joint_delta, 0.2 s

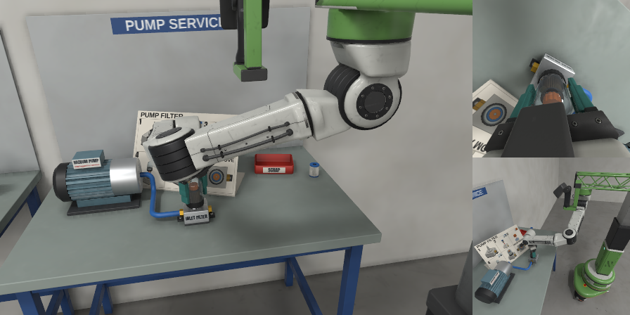R joints -87 73 98 84 -73 -81 140, 712 321 939, 0 0 -100, -63 77 0, 66. Torso joints 540. Base. Camera -266 331 1508, 90 -14 -42, -16 -99 -3

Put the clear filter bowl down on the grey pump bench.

R500500500499500500500460
